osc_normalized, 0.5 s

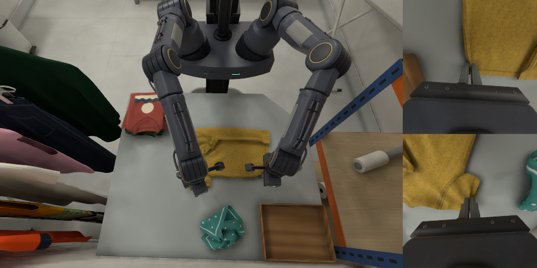R 670 -103 28, 0 0 -100, 90 44 0, 3. L 623 162 14, -9 1 -100, -99 6 9, 5. Base. Camera 829 -65 817, -42 -3 -91, -3 100 -2

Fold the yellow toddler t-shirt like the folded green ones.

[-0.142, 0.016, 0.155, -0.001, -0.087, -0.218, 1.00, -0.059, 0.006, 0.072, -0.009, -0.110, -0.006, 0.87, 0.000, 0.000, 0.000]
